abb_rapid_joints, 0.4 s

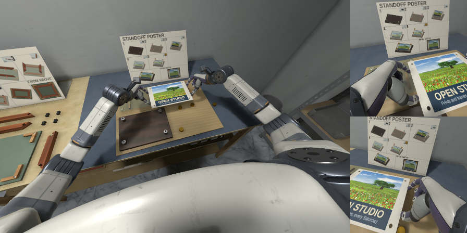R joints 32 47 -30 94 62 -55 38, 617 -245 83, 2 54 -84, 100 -7 -3, 40, tips 11 7 124, 20 89 125, 6 35 72, -9 35 64, -20 36 58. L joints 39 22 -44 97 31 -65 64, 612 16 83, 3 -54 -84, -100 -8 2, 42, tips 16 -5 124, 22 -88 126, 5 -36 72, -9 -34 63, -20 -35 59. Torso joints 704. Base. Head -15 56. Camera 119 -19 583, 54 -14 -83, -26 -97 0
T_ROB_R: MoveAbsJ [32.2,47.0,-30.0,94.3,62.2,-55.4,37.7], vmax, fine, tool0;
T_ROB_R: g_MoveTo 39.7;
T_ROB_R: Set_thumb [10.8,7.3,124.2];
T_ROB_R: Set_index [19.9,88.5,125.3];
T_ROB_R: Set_middle [6.0,35.4,72.2];
T_ROB_R: Set_ring [-8.9,35.2,63.5];
T_ROB_R: Set_little [-19.5,35.5,58.3];
T_ROB_L: MoveAbsJ [39.2,22.1,-43.9,97.5,31.4,-64.8,63.7], vmax, fine, tool0;
T_ROB_L: g_MoveTo 41.8;
T_ROB_L: Set_thumb [16.3,-4.9,124.1];
T_ROB_L: Set_index [22.4,-87.7,126.5];
T_ROB_L: Set_middle [5.3,-35.8,72.0];
T_ROB_L: Set_ring [-9.0,-34.4,63.0];
T_ROB_L: Set_little [-20.3,-35.1,58.7];
Set_torso [703.9];
Set_base [0.0,0.0,0.0];
Set_head [-15.0,56.1];

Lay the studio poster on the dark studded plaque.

T_ROB_R: MoveAbsJ [26.8,45.3,-31.7,109.1,50.1,-58.1,52.7], vmax, fine, tool0;
T_ROB_R: g_MoveTo 36.9;
T_ROB_R: Set_thumb [14.0,8.3,124.5];
T_ROB_R: Set_index [22.1,85.6,125.6];
T_ROB_R: Set_middle [6.0,36.1,71.4];
T_ROB_R: Set_ring [-9.1,35.3,63.3];
T_ROB_R: Set_little [-18.8,36.0,58.0];
T_ROB_L: MoveAbsJ [31.4,34.9,-40.1,111.0,36.6,-64.0,64.3], vmax, fine, tool0;
T_ROB_L: g_MoveTo 41.1;
T_ROB_L: Set_thumb [21.5,-5.4,124.2];
T_ROB_L: Set_index [23.5,-87.3,126.4];
T_ROB_L: Set_middle [5.4,-35.6,72.4];
T_ROB_L: Set_ring [-9.1,-33.9,63.8];
T_ROB_L: Set_little [-19.7,-35.2,58.6];
Set_base [0.0,0.2,0.0];
